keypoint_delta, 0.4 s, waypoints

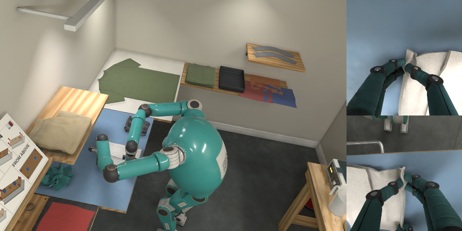R -87 1532 1234, -5 100 7, -14 7 -99, 0, tips 0 -10 146, 12 6 147, -12 7 147. L -266 1532 1271, -6 99 8, 16 -7 99, 0, tips 0 10 145, 12 -4 147, -12 -5 147. Base. Camera 2351, 8 64 76, 99 -13 0

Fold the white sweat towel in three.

R501500502497500500497500500t500517492i500486494m500487494 L502500503497500498497500498t500484492i500513494m500513494 B500500500
